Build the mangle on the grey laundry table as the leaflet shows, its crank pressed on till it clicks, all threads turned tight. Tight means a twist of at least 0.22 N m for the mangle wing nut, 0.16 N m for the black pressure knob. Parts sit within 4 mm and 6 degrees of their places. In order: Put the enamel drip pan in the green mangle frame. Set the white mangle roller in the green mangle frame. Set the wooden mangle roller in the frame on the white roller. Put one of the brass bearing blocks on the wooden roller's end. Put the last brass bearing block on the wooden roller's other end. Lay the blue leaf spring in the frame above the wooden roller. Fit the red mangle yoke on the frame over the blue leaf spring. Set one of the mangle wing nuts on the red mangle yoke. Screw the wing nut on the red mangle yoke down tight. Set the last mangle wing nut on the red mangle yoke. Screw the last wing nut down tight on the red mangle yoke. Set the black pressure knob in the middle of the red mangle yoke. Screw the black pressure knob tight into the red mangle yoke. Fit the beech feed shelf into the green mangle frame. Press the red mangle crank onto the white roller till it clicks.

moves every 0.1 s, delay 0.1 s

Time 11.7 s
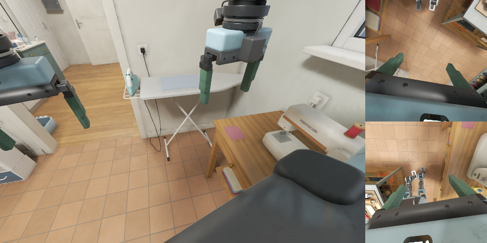C541 R526541323500600500589500546110e598483291 L438548298499600501412500453110e389528248 E473541

B509500506
hold
hold
hold
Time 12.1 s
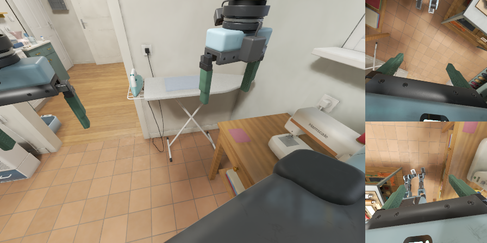C541 R526541324500600500589500546110e597483293 L438548298499600501412500453110e388528249 E473541

B504499503
B513497510
B525494518
B536492527
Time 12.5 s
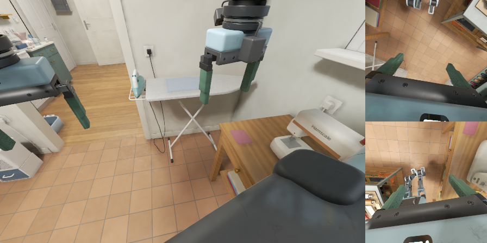C540 R526541324500600501589500546110e597483293 L438548298499600501412500453110e388528250 E473541

B546490534
B553488540
B559487544
B562487547
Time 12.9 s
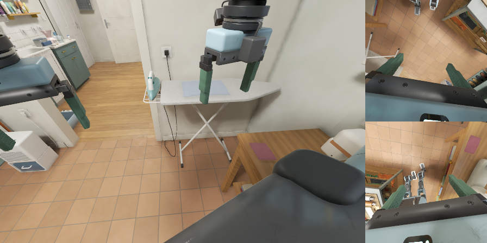C541 R526541324500600501589500546110e598483289 L438548298499600501412500453110e389528248 E473541

B563487547
B561488546
B556489543
B549490537
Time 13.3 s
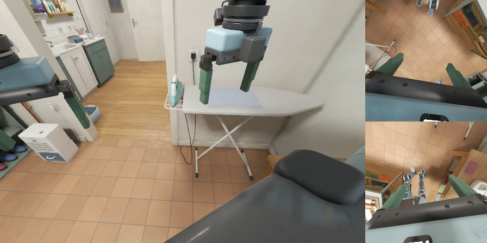C541 R526541323500600500589500546110e599483288 L438548298499600501412500453110e389528247 E473541

B541491531
B531493524
B519495515
B507498506
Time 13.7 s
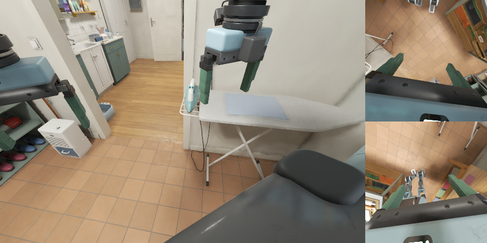C541 R526541323500600500589500546110e597483291 L438548298499600501411500453110e389527247 E473541

B503499503
B506499506
B512498512
B518498518
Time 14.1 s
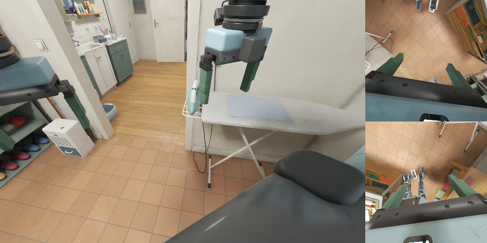C540 R526540324500600501589500546110e597483294 L438547298499600501412500453110e388528250 E473541

B523497524
B528496529
B532496533
B536496538
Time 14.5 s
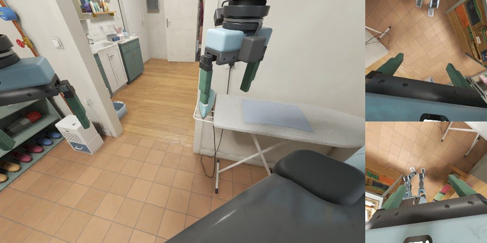C540 R526541324500600501589500546110e598483291 L438548298499600501412500453110e389528249 E473541

B541496543
B545495546
B548495550
B552495554
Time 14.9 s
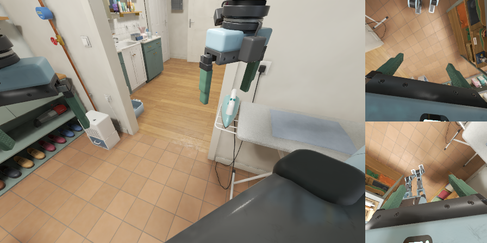C541 R526541324500600500589500546110e599483289 L438548298499600501412500453110e389528249 E473541

B556495558
B559494562
B561494565
B565495568
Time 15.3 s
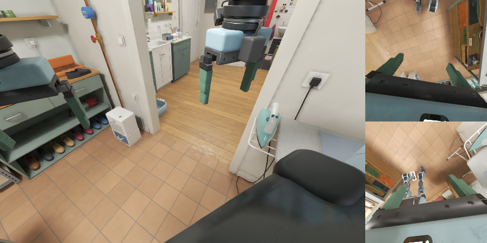C541 R526541324500600500589500546110e599483288 L438548298499600501412500453110e390528249 E473541

B567495569
B569494572
B570494574
B571494574
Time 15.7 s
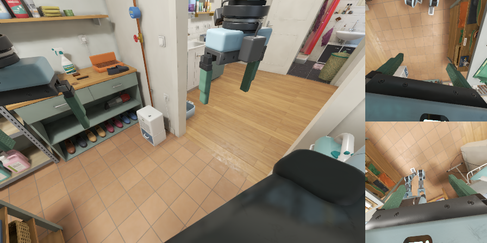C541 R526541324500600500589500546110e600483287 L438548298499600501412500453110e390528248 E473541

B573494576
B573494576
B574495578
B574495577
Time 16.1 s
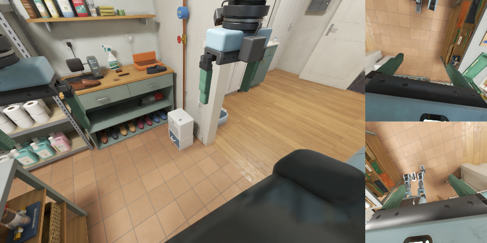C541 R526541324500600500589500546110e600483287 L438548298499600501412500453110e390528248 E473541

B574494577
B573494576
B571494574
B570494573
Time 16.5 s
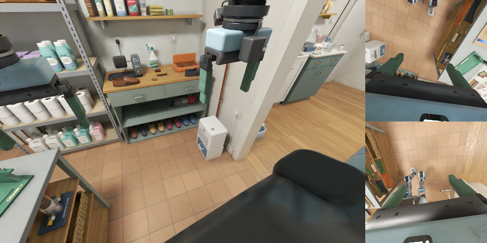C541 R526541324500600500589500546110e600483287 L438548298499600501412500453110e390528248 E473541

B569494572
B567495570
B564495567
B561494564
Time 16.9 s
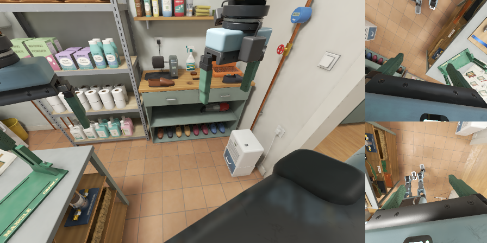C541 R526541324500600500589500546110e599483287 L438548298499600501412500453110e390528248 E473541

B558494561
B555495558
B552495554
B548495549
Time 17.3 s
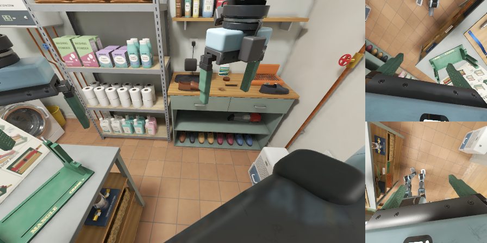C541 R526541324500600500589500546110e599483289 L438548298499600501412500453110e389528248 E473541

B543495545
B539495542
B535496537
B531497532
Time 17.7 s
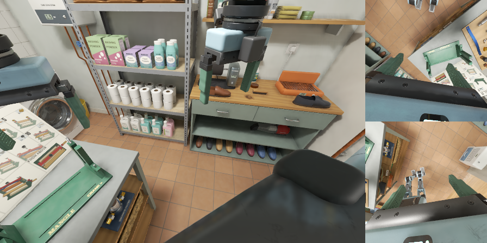C541 R526541324500600500589500546110e598483290 L438548298499600501412500453110e389528249 E473541

B526497527
B521497522
B516498516
B511498511
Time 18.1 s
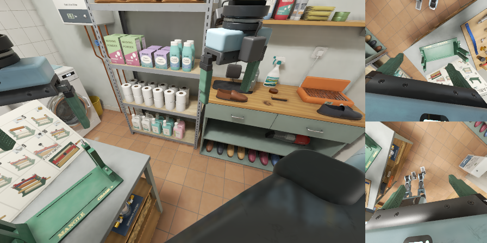C541 R526541323500600500589500546110e598483292 L438548298499600501411500453110e389528248 E473541

B506499507
hold
hold
hold
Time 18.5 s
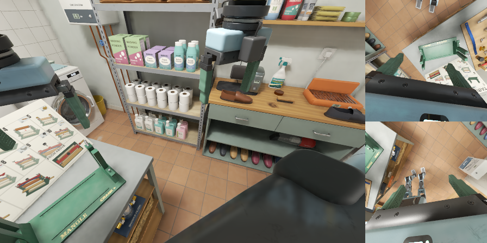C541 R526541324500600500589500546110e597483293 L438548298499600501412500453110e388528249 E473541

hold
hold
hold
hold
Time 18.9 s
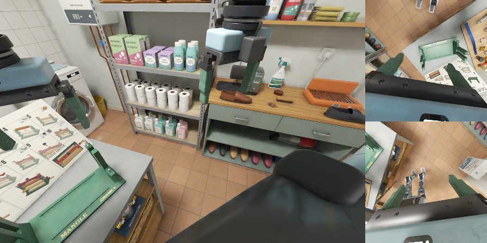C541 R526541324500600500589500546110e597483293 L438548298499600501412500453110e388528249 E473541

hold
E506500
E524502
E554504
E587507
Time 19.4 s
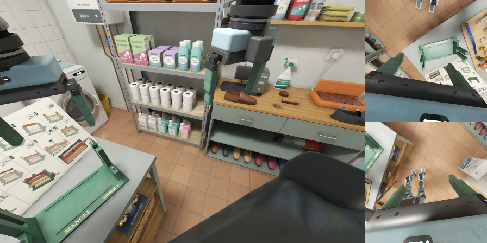C541 R531541322500600500591500541110e600483288 L441548301499600501409500458110e389528255 E476541

E617508
E638510
E649511
E648511
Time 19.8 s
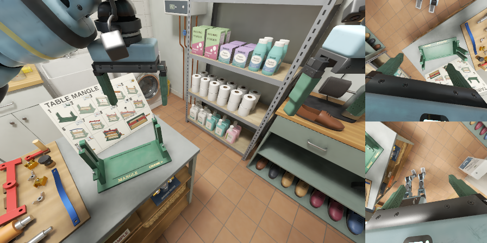C543 R571540297500600500600500492110e615482234 L482547322500600501400500507110e415527307 E505543

E636510
E614508
E583506
E548503
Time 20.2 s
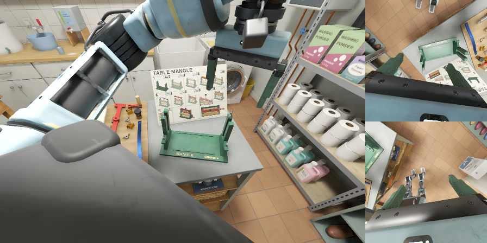C545 R595539249500600500579500439110e598481173 L534546318501600501420500560110e469526342 E538545

hold
hold
hold
hold
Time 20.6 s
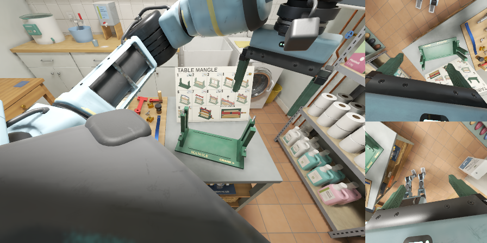C546 R597539238500600500572500430110e591481162 L544546314501600501428500569110e482526345 E545546

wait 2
R502507494e508509493 L493504505500494500500e488496504
R505516486e516518486 L485507510500487500500e476492507
R507525478e516523479 L478510514500482500500e466490509
R509530473 L473512517500478500500e457486508
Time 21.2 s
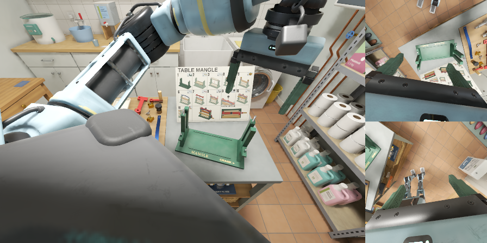C546 R598544234500600501572500430110e594485159 L540548317501600501420500559110e477525347 E545546

R511534470 L467515522500473500500e450487507
R511533470 L462516525500470500500e445493506
R509530474499500501500 L459519527500467500500e447506506
R507523480 L459518528500466500500e450510503
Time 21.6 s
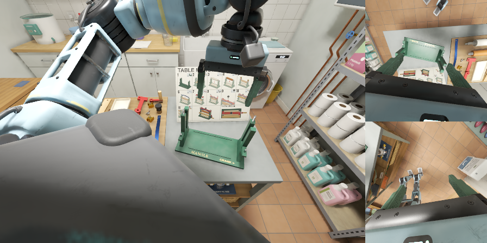C546 R603558222500600501572501430110e599498146 L525555327501600501402500521110e456520350 E545546

R505518485 L458520528499466501500
R504511490 L459519527500467500500
R502505495 L459520527500467500500
L459519527500467501500
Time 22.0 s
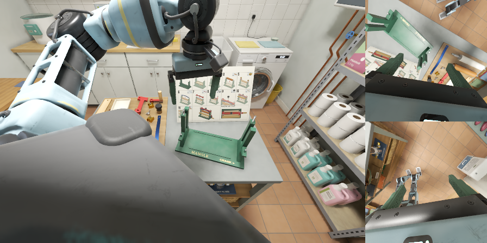C546 R605566216499600500572501430110e602507140 L507564339501600501405501470110e434526350 E545546

R500500500 L459519527500467501500
L459519527500466500500
L459519527500466500500
L459519528501466501500
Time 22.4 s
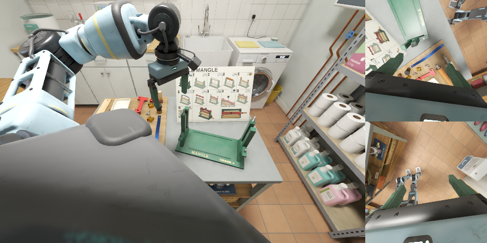C546 R605566216500600500572500430110e602507139 L488573350501600500432501427110e415535345 E545546

L459519528501467501500
L459519527500467501500
L459519527500467500500
L459519527500467500500
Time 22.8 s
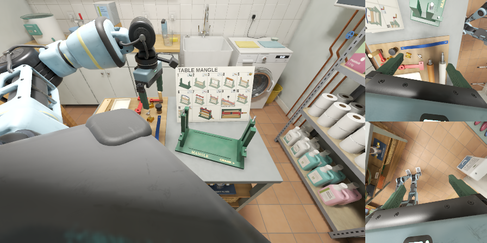C546 R605566216500600500572500430110e602507139 L470581362499600500477500403110e401542337 E545546

L459518527500467500500
L459519528501466501500
L459519528501466501500e486508486
L460519527500467500500e488507488
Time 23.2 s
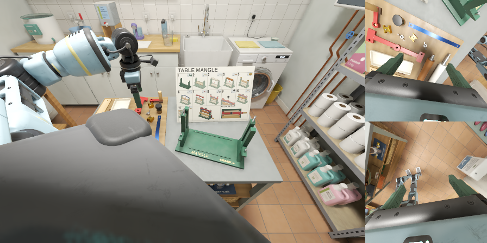C546 R605565216500600500572500430110e602507139 L452589374499600500528501404110e391546329 E545546

L459519527500467500500e490505490
L459518528501466500500e492503492
L459519527501466500500e495502495
L459519527500467501500e498501498
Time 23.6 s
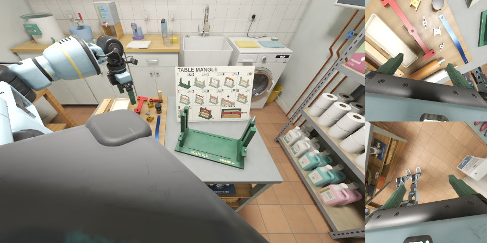C546 R605565216500600500572500430110e601507139 L433597386500600500572500431110e387548324 E545546

L459519527500467501500e500500502
L461519527501468500500e503500504
L464517525501471500500e505499506
L469515521500474501500e508499508
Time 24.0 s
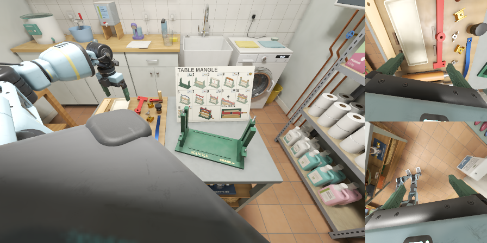C546 R605565216500600500572500430110e601507139 L415606397500600500596500473110e387548325 E545546

L476511517500479501500
L482508513501485500500
L485507511501488500500
L488506508500490500500
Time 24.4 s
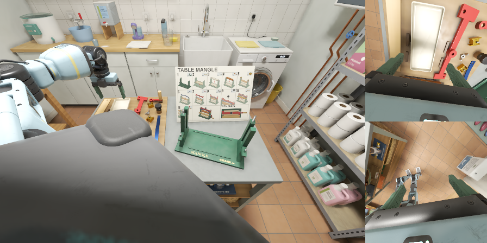C546 R605565216500600500572500430110e601507139 L405610404500600500600500502110e390547328 E545546

L493503505500494500500
L498501502
hold
hold
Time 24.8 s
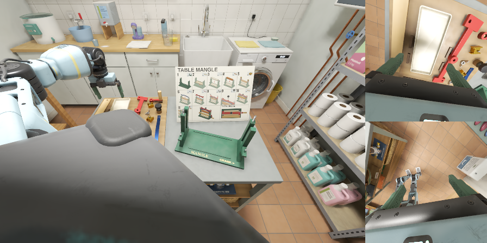C546 R605565216500600500572500430110e601507139 L402612406500600500599500510110e392547330 E545546

L501509500
L501521500501501501500
L501531501
L501536501
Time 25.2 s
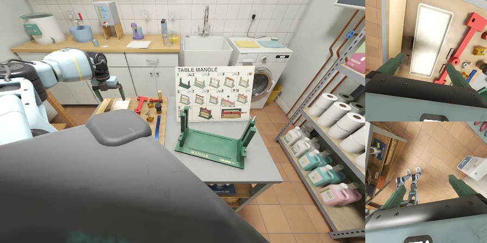C546 R605565216500600500572500430110e601507139 L403618406499600500600501509110e392548330 E545546

L500536501
L500531500
L500523500
L500517500
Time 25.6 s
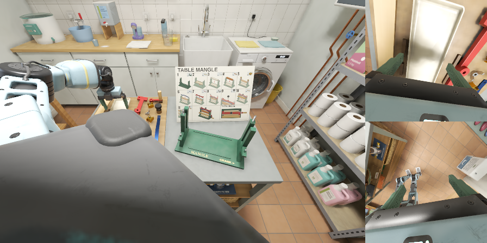C546 R605565216500600500572500430110e601507139 L403632406499600500600501509110e396549334 E545546

L500513500
L500510500
L499505500
hold
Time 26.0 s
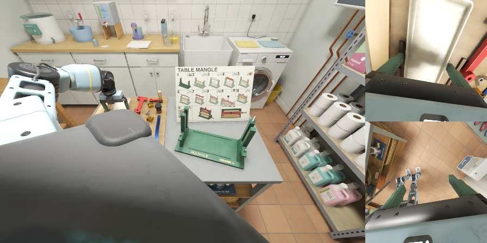C546 R605565216500600500572500430110e601507139 L403637406500600500600500509110e399550336 E545546

hold
L500500500500500500480
hold
hold
hold
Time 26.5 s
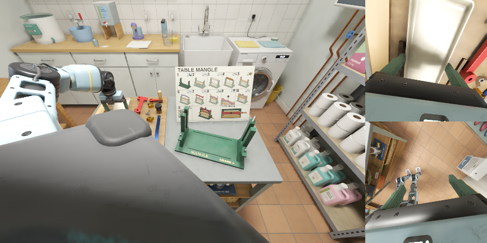C546 R605565216500600500572500430110e601507139 L403638406500600500600500509100e399550336 E545546

hold
hold
L500489500
L501477499
L502464499
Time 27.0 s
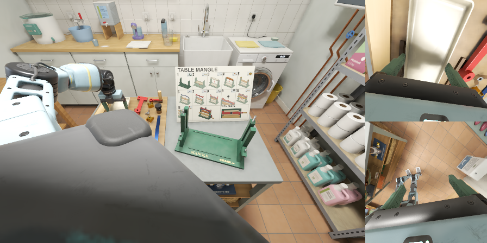C546 R605565216500600500572500430110e601507139 L403635406499600500600501509100e398550335 E545546

L505456498500501500500
L514454494500502500500
L524458490500505500500
L533466486500513500500
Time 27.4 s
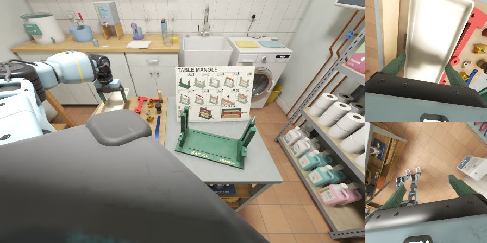C546 R605565216500600500572500430110e601507139 L407616404499600501600501507100e392547330 E545546

L538475484500521500500
L543480482500523500500
L546482480499521499500
L548482479499521499500
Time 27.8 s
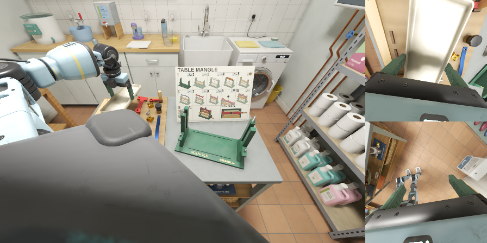C546 R605565216500600500572500430110e601507139 L425605397499600502597501477100e390546327 E545546

L548482480499520500500
L548482480500520500500
L547482480500520499500
L547481480499520499500
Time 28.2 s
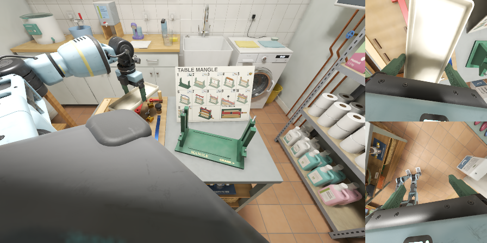C546 R605565216500600500572500430110e601507139 L445598388500600502586501449100e392546330 E545546

L547481480499520500500
L548482480500520500500
L547482480500520500500e523494518
L547481480499520499500e525490517
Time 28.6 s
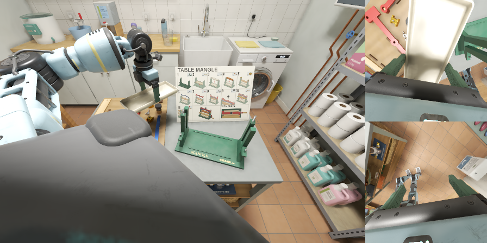C546 R605565216500600500572500430110e601507139 L466590380500600501566501425100e400545337 E545546

L547481479499521499500
L546484480500523500500
L547486480500524500500
L548488479500521500500
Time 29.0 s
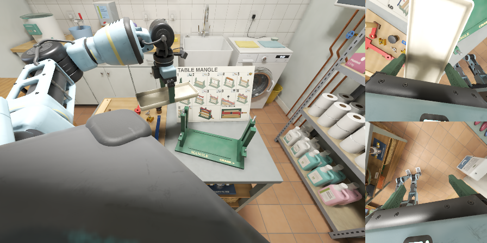C546 R605565216500600500572500430110e601507139 L487582371500600501537501407100e413541345 E545546

L549490479500518499500e541491514
L550493479500518499500e543490512
L550495479500519500500e543490509
L550497479500520500500
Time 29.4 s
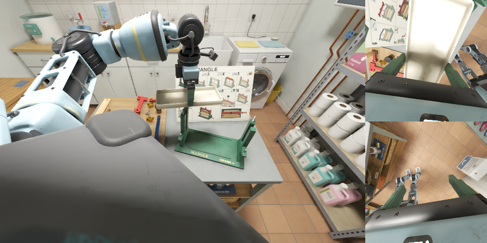C546 R605565216500600500572500430110e601507139 L508578362501600501509501400100e430537351 E545546

L549499479499520499500
L544502481499520499500
L538502484500519499500
L527510488500512500500
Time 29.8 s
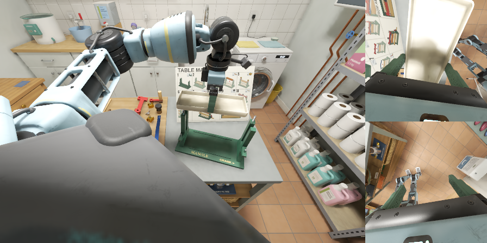C546 R605565216500600500572500430110e601507139 L529579354501600500478500402100e450535353 E545546

L516518492500505500500
L507518497
L502514499
L500507500
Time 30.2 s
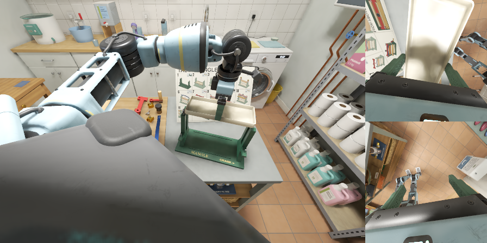C546 R605565216500600500572500430110e601507139 L536586351501600500471500404100e458538353 E545546

hold
hold
hold
Le499495500
Le499486499
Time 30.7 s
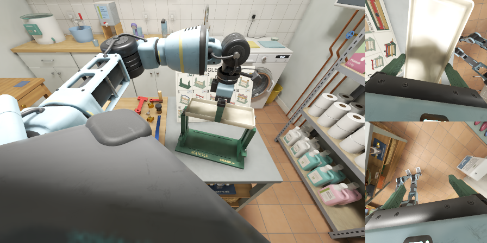C546 R605565216500600500572500430110e602507139 L536587351501600500471500404100e458539354 E545546

Le499480498
Le499475496
L500500499e500474495
Le502474494
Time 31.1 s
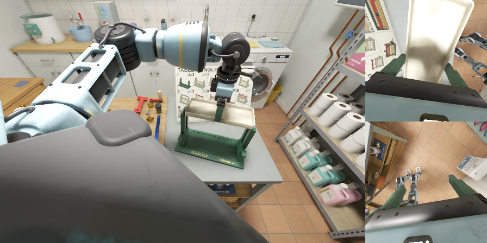C546 R605565216500600500572500430110e601507139 L535587351501600500471500404100e457531352 E545546

Le502477494
Le503477493
Le503476492
Le505475491
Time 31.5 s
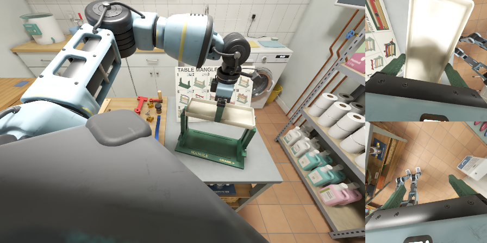C546 R605565216500600500572500430110e601507139 L535587351501600500471500404100e458520350 E545546

Re500500500 Le506477490
Le506475488
Le508478488
Le509478487
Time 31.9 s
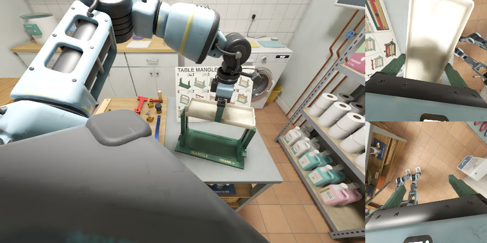C546 R605565216500600500572500430110e601507139 L535587351501600500471500404100e461510345 E545546

L500499500
Le503494496
hold
hold
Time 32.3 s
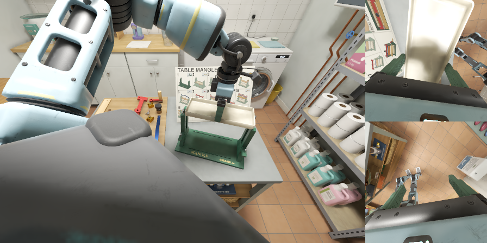C546 R605565216500600500572500430110e601507139 L535587351501600500471500404100e464504342 E545546

hold
L499502500
L498506500501499500500e498506504
L498508500e498508505
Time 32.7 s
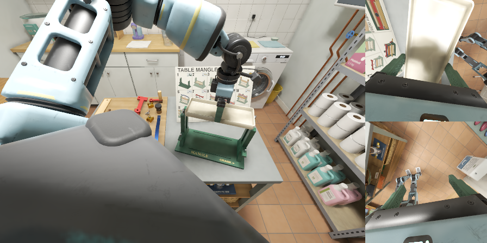C546 R605565216500600500572500430110e601507139 L535587351501600500471500404100e464504342 E545546

L499508500e500509505
L500509500e499509505
L500509500e501510505
L500510500e500510505
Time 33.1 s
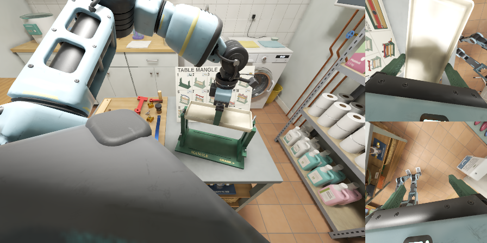C546 R605565216500600500572500430110e601507139 L535591351501600501471501404100e463508344 E545546

L499514500e502513506
L500519500500500500500e500519509
L500529500e501529511
L500534500e500534512
